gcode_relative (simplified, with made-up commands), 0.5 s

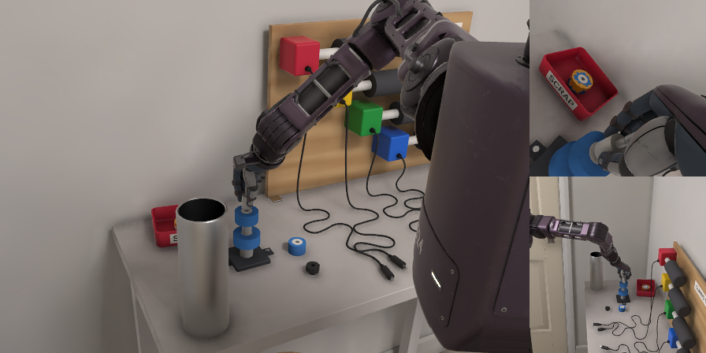R 319 -521 143, 0 0 -100, 54 -84 0, 12, tips 13 27 104, 20 52 105, 5 52 105, -9 36 47, -18 35 43. Base. Camera 255 379 642, 3 -89 -45, -100 -4 2

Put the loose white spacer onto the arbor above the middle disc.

G91 G1 X-0.2 Y0.3 Z-4.6 A0.0 B0.0 C0.0 S0.0
M100 (thumb) -0.4 -1.5 0.9
